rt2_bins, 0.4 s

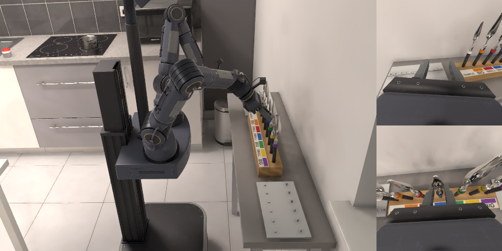R 520 -101 154, 67 0 -74, 0 -100 0, 26. L 444 224 143, 95 -24 -22, -25 -97 0, 50. Base. Camera 288 -1411 916, -7 85 -52, 100 5 -5

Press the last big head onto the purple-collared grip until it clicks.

0 104 130 153 128 112 108 142 128 128 128 128 128 128 138 128 128 128
